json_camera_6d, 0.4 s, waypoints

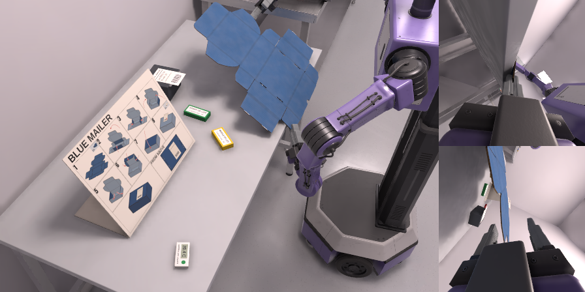R 159 -539 1728, -40 66 -64, 55 -39 -74, 65. L 269 -65 1569, -21 -94 27, 60 -34 -73, 2. Base. Camera 1060, 0 -70 -72
{"right": {"position": [0.159, -0.539, 1.728], "rotation": [0.733, 0.648, 0.205, 0.550, -0.388, -0.740], "gripper": 0.065}, "left": {"position": [0.269, -0.065, 1.569], "rotation": [-0.774, -0.009, -0.633, 0.598, -0.337, -0.727], "gripper": 0.002}, "base": [0.000, 0.000, 0.000]}

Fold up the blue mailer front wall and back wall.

{"right": {"position": [0.125, -0.481, 1.672], "rotation": [0.734, 0.647, 0.206, 0.550, -0.388, -0.740], "gripper": 0.065}, "left": {"position": [0.269, -0.064, 1.569], "rotation": [-0.759, -0.014, -0.651, 0.620, -0.323, -0.715], "gripper": 0.000}, "base": [0.000, 0.000, 0.000]}
